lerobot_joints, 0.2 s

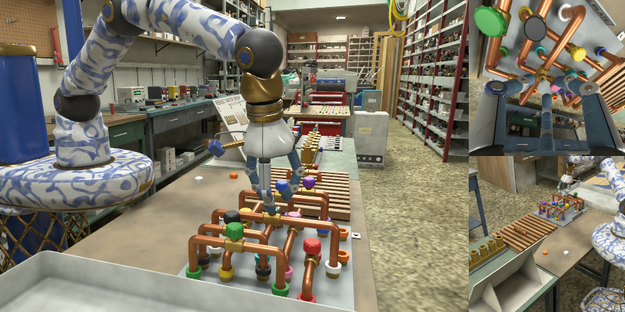R joints 24 49 7 64 7 66 -114, 631 -163 120, 8 18 -98, -3 98 17, 35, tips 0 -31 147, 20 12 147, -20 11 147. Torso joints 592. Base. Camera 738 -719 338, -30 92 -24, 95 31 -1
{"j1.pos": 24.1, "j2.pos": 49.0, "j3.pos": 6.8, "j4.pos": 64.3, "j5.pos": 6.5, "j6.pos": 66.2, "j7.pos": -113.6, "grip.pos": 25, "thumb_x.pos": 0.0, "thumb_y.pos": -30.8, "thumb_z.pos": 146.8, "index_x.pos": 19.9, "index_y.pos": 11.5, "index_z.pos": 146.7, "middle_x.pos": -19.5, "middle_y.pos": 11.2, "middle_z.pos": 146.5, "t1.pos": 592.0, "forward.pos": 0.0, "left.pos": 0.0, "turn_left.pos": 0.0}

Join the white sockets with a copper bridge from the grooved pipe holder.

{"j1.pos": 21.5, "j2.pos": 48.9, "j3.pos": 4.7, "j4.pos": 62.9, "j5.pos": 3.6, "j6.pos": 67.7, "j7.pos": -111.1, "grip.pos": 23, "thumb_x.pos": 0.0, "thumb_y.pos": -26.8, "thumb_z.pos": 146.8, "index_x.pos": 19.4, "index_y.pos": 11.5, "index_z.pos": 146.9, "middle_x.pos": -19.5, "middle_y.pos": 11.0, "middle_z.pos": 146.8, "t1.pos": 592.0, "forward.pos": 0.0, "left.pos": -0.1, "turn_left.pos": 0.0}
